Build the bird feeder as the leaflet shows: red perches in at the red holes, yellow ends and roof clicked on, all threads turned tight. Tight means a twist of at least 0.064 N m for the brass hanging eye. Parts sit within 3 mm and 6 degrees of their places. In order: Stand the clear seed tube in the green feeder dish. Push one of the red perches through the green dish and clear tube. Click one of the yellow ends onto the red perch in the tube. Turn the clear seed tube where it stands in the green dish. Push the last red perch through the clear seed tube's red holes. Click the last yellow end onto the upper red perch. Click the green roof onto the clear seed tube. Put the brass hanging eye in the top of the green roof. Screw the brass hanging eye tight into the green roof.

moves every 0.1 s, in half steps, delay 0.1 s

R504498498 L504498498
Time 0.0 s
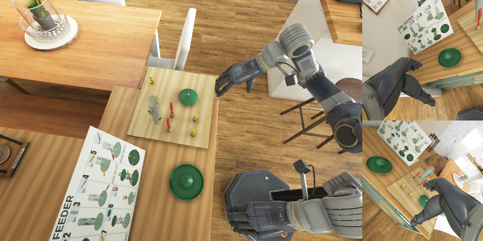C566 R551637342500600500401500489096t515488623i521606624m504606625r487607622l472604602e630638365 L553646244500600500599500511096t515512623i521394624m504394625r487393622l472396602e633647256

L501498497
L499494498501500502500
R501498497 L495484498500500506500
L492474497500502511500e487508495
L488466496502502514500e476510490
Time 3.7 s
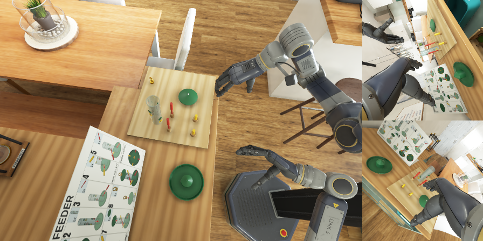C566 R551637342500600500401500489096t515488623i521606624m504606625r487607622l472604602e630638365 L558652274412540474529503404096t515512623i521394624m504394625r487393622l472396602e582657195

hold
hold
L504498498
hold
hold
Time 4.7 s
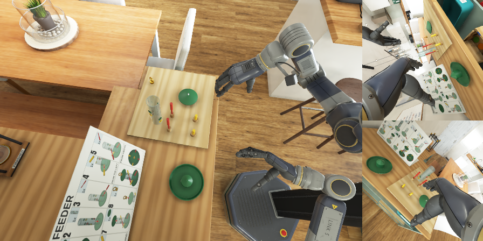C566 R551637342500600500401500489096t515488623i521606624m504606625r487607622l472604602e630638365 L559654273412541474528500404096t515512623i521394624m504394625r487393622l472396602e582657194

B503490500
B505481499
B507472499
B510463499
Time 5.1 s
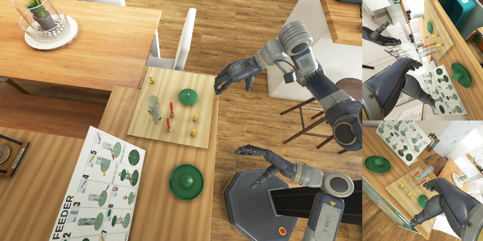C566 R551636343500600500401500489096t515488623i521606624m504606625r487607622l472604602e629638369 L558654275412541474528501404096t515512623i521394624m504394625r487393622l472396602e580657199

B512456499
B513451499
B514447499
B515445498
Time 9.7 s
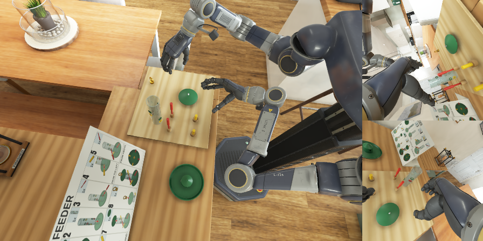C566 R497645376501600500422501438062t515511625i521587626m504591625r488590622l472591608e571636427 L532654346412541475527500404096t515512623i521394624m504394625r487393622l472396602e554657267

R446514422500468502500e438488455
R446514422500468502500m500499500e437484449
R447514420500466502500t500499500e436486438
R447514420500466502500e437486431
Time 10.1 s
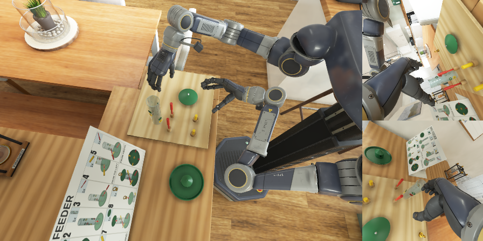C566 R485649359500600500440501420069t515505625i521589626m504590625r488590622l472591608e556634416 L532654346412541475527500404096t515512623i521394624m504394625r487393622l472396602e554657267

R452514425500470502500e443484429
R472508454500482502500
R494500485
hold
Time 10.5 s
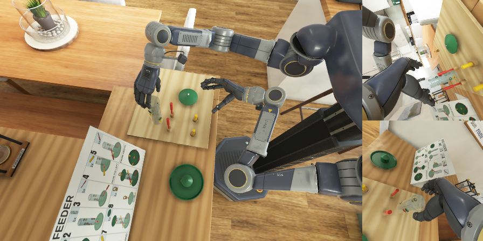C566 R475652344500600500458500409070t515505625i521589626m504590625r488590622l472591608e544630403 L532654346412541475527500404096t515512623i521394624m504394625r487393622l472396602e554656267

hold
hold
hold
R503498496
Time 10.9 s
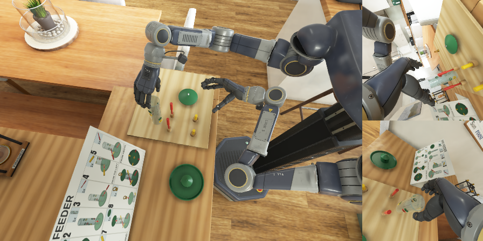C566 R474652344499600500458500409070t515505625i521589626m504590625r488590622l472591608e544631403 L532654346412541475527500404096t515512623i521394624m504394625r487393622l472396602e554656267

hold
R505498497
hold
R502498498
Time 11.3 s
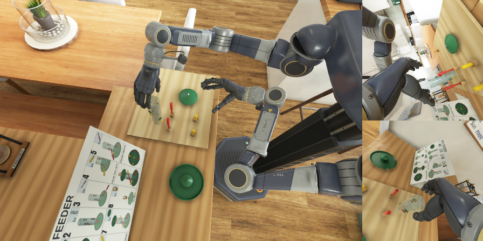C566 R474652344500600500458500409070t515505625i521589626m504590625r488590622l472591608e544631403 L532654346412541475527500404096t515512623i521394624m504394625r487393622l472396602e554656267

hold
R502508498
R502528498500500498500
R502542500
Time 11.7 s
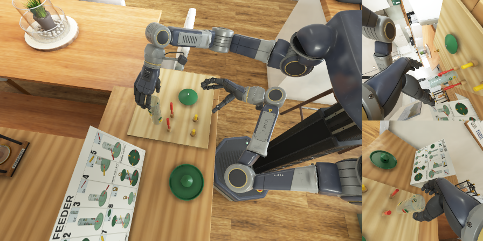C566 R474653344500600500458500409070t515505625i521589626m504590625r488590622l472591608e545631403 L532654346412541475527500404096t515512623i521394624m504394625r487393622l472396602e554656267

R502544500
R502534500
R502514498
hold
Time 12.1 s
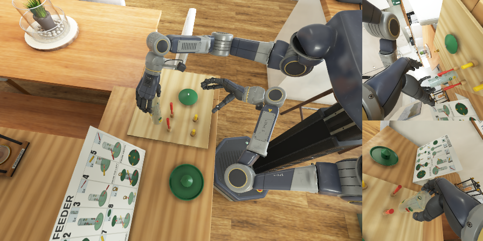C566 R474661344501600500458500409070t515505625i521589626m504590625r488590622l472591608e546636403 L532655346412541475527500404096t515512623i521394624m504394625r487393622l472396602e554656267

hold
Rt500503500i500496500m500495500r500495500l500493501
hold
Rt500503500i500496500m500495500r500495500l500494500
Rt500503500i500496500m500495500r500495500l500496500
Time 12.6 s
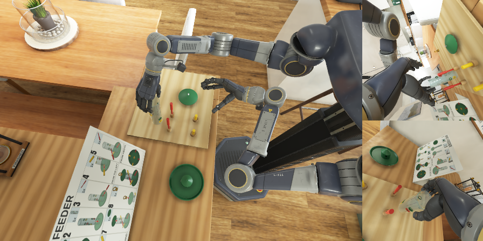C566 R474662344501600500458500409064t515507625i521586626m504585625r488586622l472585609e546637403 L532654346412541475527500404096t515512623i521394624m504394625r487393622l472396602e554656267

Rt500503500i500496500m500495500r500495500l500495500
Rt500503500i500496500m500495500r500495500l500495500
Rt500503500i500495500m500495500r500495500l500495500
Rt500504500i500495500m500495500r500495500l500495500
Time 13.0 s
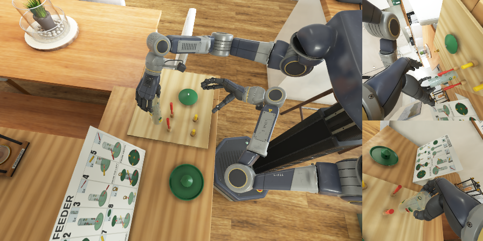C566 R474662344500600500458500409057t515510625i521582626m504581625r488581622l472580609e546637403 L532654346412541475527500404096t515512623i521394624m504394625r487393622l472396602e554656267

Ri500495500m500499500r500495500l500495500
Rt500499500i500498500r500495500l500495500
Rt500508499i500497499m500498499l500499500
Rt501517498i500493499m500495499l500501500
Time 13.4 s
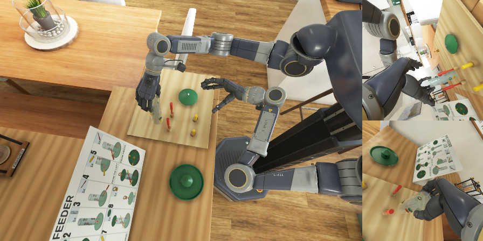C566 R474662344500600500458500409053t515510625i521578626m504579626r488575622l472574609e546637403 L532654346412541475527500404096t515512623i521394624m504394625r487393622l472396602e554656267

Rt501524496i500489498m500493498
Rt501521497
Rt501522496i499486498m500490498r500498500l500498500
Rt501522497
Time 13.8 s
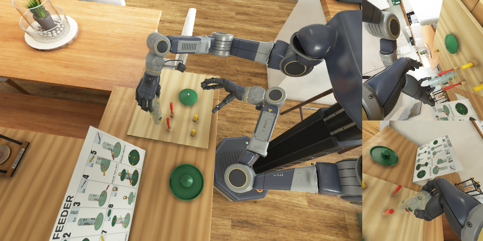C566 R474662344501600500458500409050t515513624i521578625m504578625r488573622l472574609e546637403 L532654346412541475527500404096t515512623i521394624m504394625r487393622l472396602e554656267

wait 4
R504498499
hold
hold
hold
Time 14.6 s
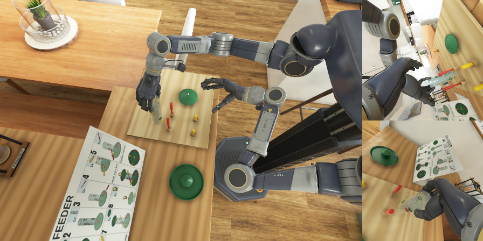C566 R474662344500600500458500409050t515513624i521578625m503578625r488571622l472572609e546637403 L532654346412541475527500404096t515512623i521394624m504394625r487393622l472396602e554656267

R502478498
R502458498e490472499
R502452498e490468499
R504456499e490472497
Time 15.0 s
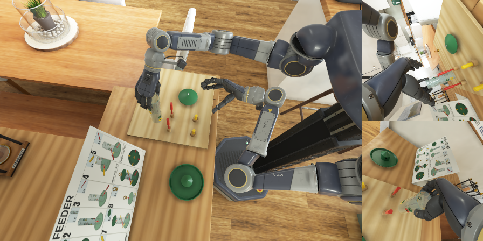C566 R474656344500600500458500409050t515513624i521578625m503578625r488571622l472572609e545634403 L532655346412541475527500404096t515512623i521394624m504394625r487393622l472396602e554657267

R503472496
R502490498
hold
hold
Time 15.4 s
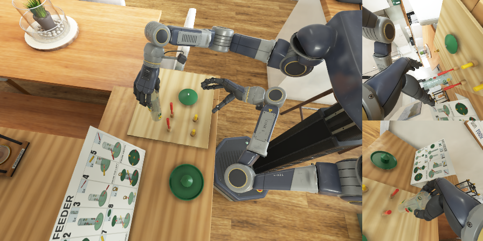C566 R474652344501600500458500409050t515513624i521578625m503578625r488571622l472572609e544630403 L532654346412541475527500404096t515512623i521394624m504394625r487393622l472396602e554657267

L502534500t500496501i500504501m500504500r500504500l500503502
L502572502t500489501i500512501m500512500r500512500l500509505
L502584500i500512501m500512500r500512500
L502582500t500487500i500512500m500512500r500512500l501509504e520530474
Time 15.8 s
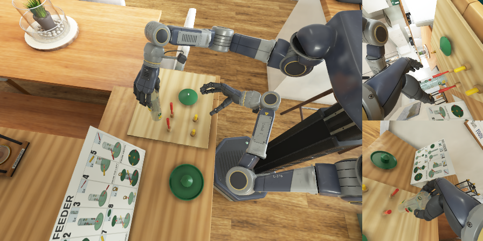C566 R474652344501600500458500409050t515513624i521578625m503578625r488571622l472572609e544630403 L532665346412541475527500404088t515505624i521403626m504401625r488401622l472401605e556660265

L502582502t500488500i500511500m500512500r500512500l501510503e517524478
L500582502t500487500i500511500m500512500r500512500l501509502e519524480
L500582502t500486500i500511500m500512500r500512500l500512501e521524483
L502576500500502500500t500488500i500511500m500512500r500512500l500513500e518520488
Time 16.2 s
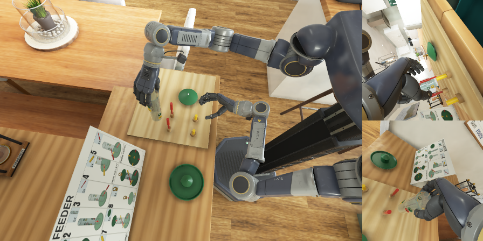C566 R474652344501600500458500409050t515513624i521578625m503578625r488571622l472572609e544630403 L532684347412541475527500404059t515490624i521417626m504416625r488416622l473413609e561666261

L502546498t500490500i500512500m500512500r500512500l500512500
L502514498t500491500i500511500m500512500r500511500l500511500
Lt500492500i500506500m500505500r500505500l500505500
Lt500498500i500504500m500504500r500504500l500504500
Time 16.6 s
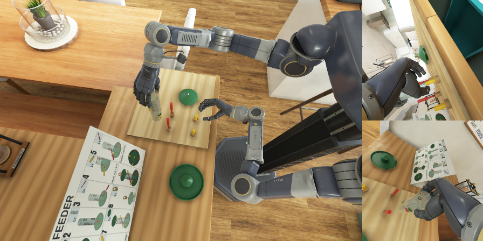C566 R474652344501600500458500409050t515513624i521578625m503578625r488571622l472572609e544630403 L532692347412540476526500404035t515479624i521429626m504429625r488428622l473427609e564669259

Lt500497500l500501500
Rt500522496m501491498 Lt500493498i500506499m500504499
L500498498t500498500i500501500m500501500
L500496500i500499500
hold
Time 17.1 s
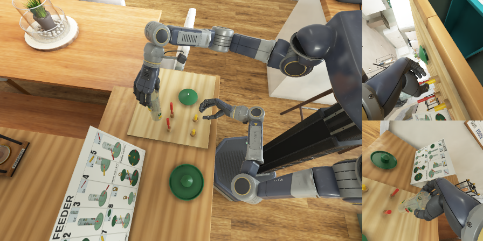C566 R474652344501600500458500409050t515513624i521578625m504578625r488571622l472572609e544630403 L532692347412541476526500403022t515471623i521435625m504434625r488432622l473430609e564669259

Lm500499500
hold
hold
L487506492
L471514488
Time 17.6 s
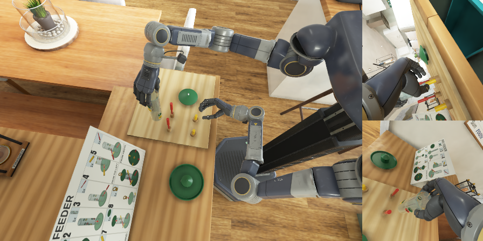C566 R474652344501600500458500409050t515513624i521578625m504578625r488571622l472572609e544630403 L531692347412541476526500404026t515474624i521433626m504433625r488432622l473430609e563669260

L467516487
L471514488
L483508492
L496502497
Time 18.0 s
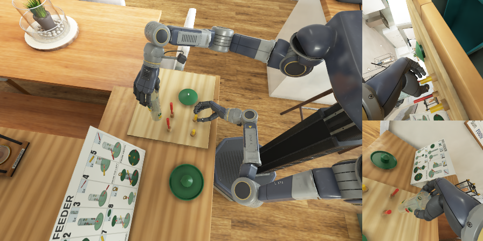C566 R474652344501600500458500409050t515513624i521578625m504578625r488571622l472572609e544630403 L525695345412541476526500404026t515474624i521433626m504433625r488432622l473430609e563669256

hold
Lt500496500i500505500m500504500r500504500l500504500
Lt500495500m500505500r500505500l500505500
Lt500495500i500506500m500505500r500505500l500505500
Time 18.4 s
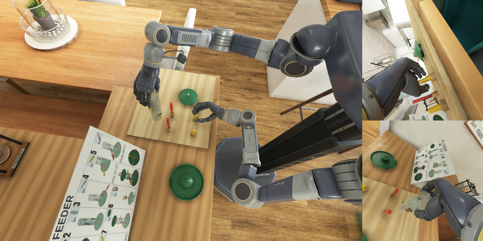C566 R474652344501600500458500409050t515513624i521578625m504578625r488571622l472572609e544630403 L524696345412541476526500404023t515472624i521435626m504434625r488434622l473432609e563669255

Lt500496500i500506500m500505500r500505500l500505500
Lt500496500i500506500m500505500r500505500l500505500
Lt500496500i500506500m500505500r500505500l500505500
Lt500495500i500503500m500505500r500505500l500505500
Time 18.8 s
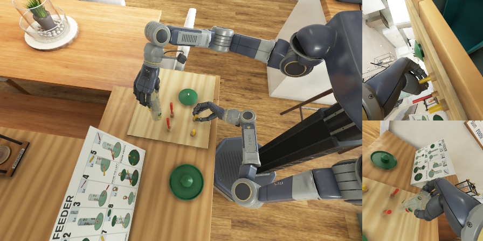C566 R474652344501600500458500409050t515513624i521578625m504578625r488571622l472572609e544630403 L524696345412541476526500404011t515467625i521441626m504441625r488440622l472438609e563669255

Lt500501500i500501499m500505500r500505500l500505500
Lt500497499i500504499m500501500r500506500l500507500
Lt500492497i500506498m500501498
Lt501489497m500500499
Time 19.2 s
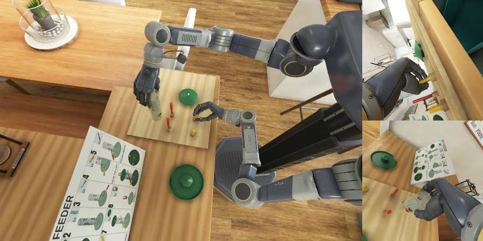C566 R474652344501600500458500409050t515513624i521578625m504578625r488571622l472572609e544630403 L524696345412541476526500404010t515468625i521442626m504444626r488446622l472444609e563669255

Li499506498m500502499r500502500
Lt501492498i499507498
hold
hold
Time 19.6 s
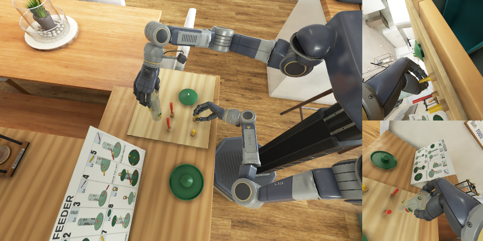C566 R474652344501600500458500409050t515513624i521578625m504578625r488571622l472572609e544630403 L524696345412541476526500404009t515466624i521442626m504442626r488449622l472447609e563669255

Rt502523496 L502476498
L502456498
L502450498e485482504
L505454495502498498500e488484502
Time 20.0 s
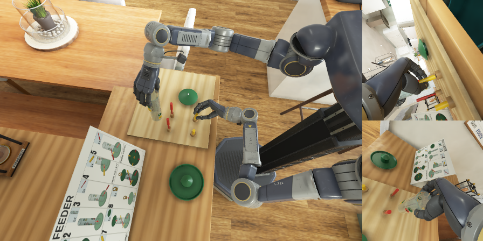C566 R474652344501600500458500409050t515513624i521578625m504578625r488571622l472572609e544630403 L524690345412541476526500404009t515466625i521443626m504443626r488449622l472447609e562668256

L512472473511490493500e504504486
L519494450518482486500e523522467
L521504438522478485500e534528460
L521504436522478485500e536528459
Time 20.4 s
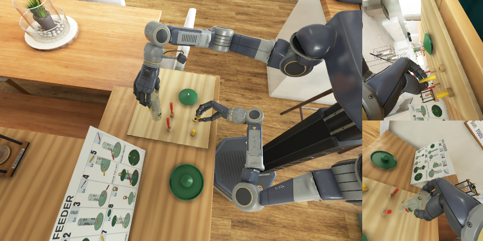C566 R474652344501600500458500409050t515513624i521578625m504578625r488571622l472572609e544630403 L526686338418550472535507407009t515466625i521443626m504443626r488449622l472447609e563668252

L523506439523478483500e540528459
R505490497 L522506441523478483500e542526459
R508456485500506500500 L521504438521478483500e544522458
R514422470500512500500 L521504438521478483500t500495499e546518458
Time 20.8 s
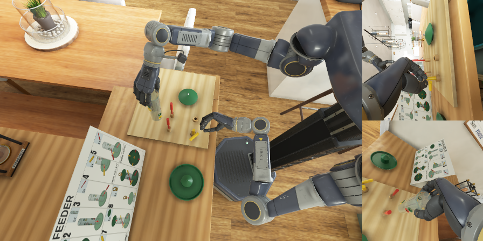C566 R474651344501600500458500409050t515513624i521578625m504578625r488571622l472572609e544630403 L531687326428563470550516415002t516462623i521447625m504444625r488449622l472447609e572674243

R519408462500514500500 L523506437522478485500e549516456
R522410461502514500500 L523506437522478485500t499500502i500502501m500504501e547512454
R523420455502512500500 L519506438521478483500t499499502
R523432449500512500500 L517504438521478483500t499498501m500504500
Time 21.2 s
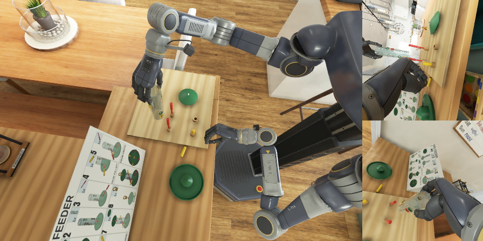C566 R478631336500600501448501414050t515513624i521578625m504578625r488571622l472572609e542620401 L536689310444578472567523430000t515460624i521448626m504446626r488449622l472447609e583678233

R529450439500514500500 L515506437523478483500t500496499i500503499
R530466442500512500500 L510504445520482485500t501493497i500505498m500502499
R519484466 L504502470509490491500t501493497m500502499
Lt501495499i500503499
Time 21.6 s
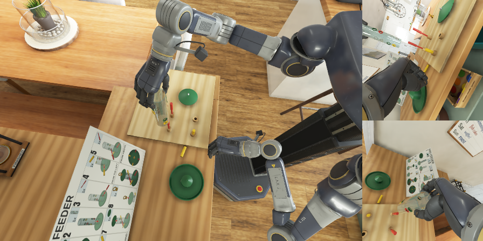C566 R484621324501600501441501419050t515513624i521578625m504578625r488571622l472572609e539612395 L539691298457588478579524444000t515459624i521449626m504449625r488449622l472447609e593677222

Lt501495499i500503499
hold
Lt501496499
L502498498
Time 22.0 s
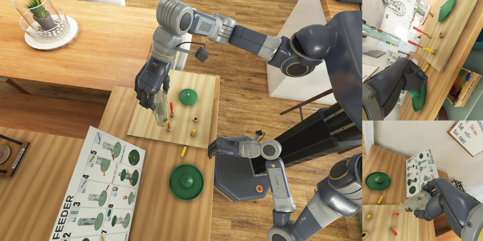C566 R484621324501600500441501419050t515513624i521578625m504578625r488571622l472572609e539612395 L539691298458588477580524444000t515458625i521448626m504450625r488449622l472447609e593677222

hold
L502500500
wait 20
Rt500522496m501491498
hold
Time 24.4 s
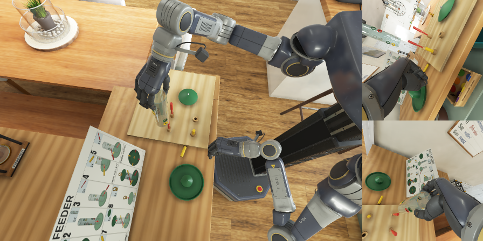C566 R484621324501600500441501419050t515513624i521578625m504578625r488571622l472572609e539612395 L539691298458588477580524444000t515458625i522448626m504450625r488449622l472447609e593677222

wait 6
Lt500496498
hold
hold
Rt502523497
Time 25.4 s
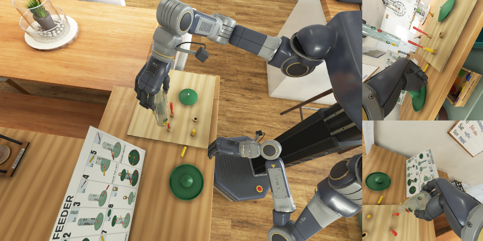C566 R484621324501600500441501419050t514513624i521578625m504578625r488571622l472572609e539612395 L539691298458588477580524444000t515458624i522448626m504450625r488449622l472447609e593677222

R502488516 L486500502505498495500t500498499i500501499m500499500r500498500l500498500
R499470548 L454504510510492483500t500504500i500495500m500492501r500492500l499492501
R496456570 L433508515516490476500t500512500i500487500m500485501r500488500l500488500
R495454576 L429510516518490474500t500515500i500484500m500484500r500485500l500486500e461500535
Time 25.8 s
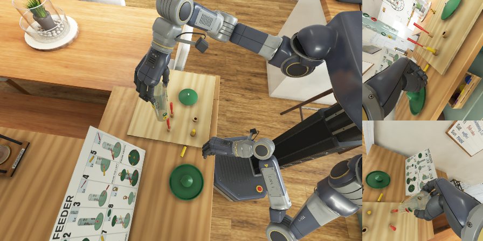C566 R483617330501600500441501419050t515513625i521578625m504578625r488571622l472572609e540611397 L532692299467592480584519449000t515460624i522446625m504446625r488445622l472443610e593679225

R496454574 L427510514518488474500i499488500e444486522
R496454572 L426508512518488474500t500506500l500494500
R498462554 L428508512517490476500m500499500
L428508512517490476500
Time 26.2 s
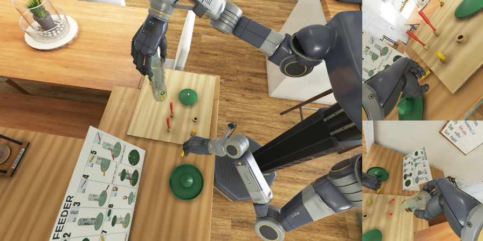C566 R482608345501600500441500419050t515513625i521578625m504578625r488571622l472572609e543606402 L518695303486598489590508457025t515473624i521433626m504433625r488433622l472431609e582677232

R504494503 L444506508515490482500
L477500503
L498498500
hold
